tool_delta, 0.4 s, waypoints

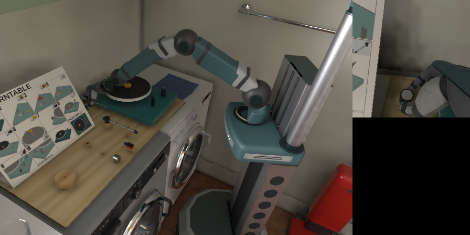R -362 759 1045, -37 87 -33, -66 0 75, 11, tips 15 29 124, 16 66 125, 6 44 64. Base. Camera 1678, 6 60 80, 100 -9 0

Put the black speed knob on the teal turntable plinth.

R457548433494500511489t502519494i502482494m500501499 B500500500
